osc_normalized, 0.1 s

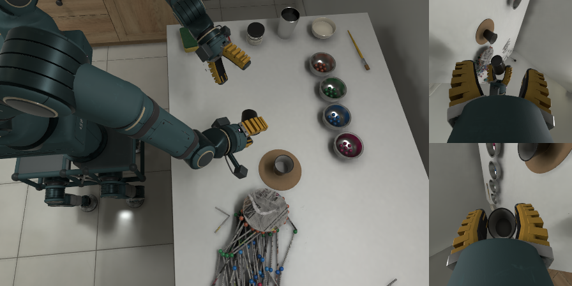R 660 -213 187, 77 37 -51, -47 -20 -86, 47. L 624 -48 223, 54 -70 -47, 55 -13 83, 71. Camera 527 -518 896, 4 37 -93, 100 -9 1

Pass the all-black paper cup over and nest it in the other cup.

[0.030, -0.016, -0.004, -0.094, -0.031, 0.050, -0.01, -0.004, 0.019, 0.006, 0.000, 0.000, 0.000, -0.61]
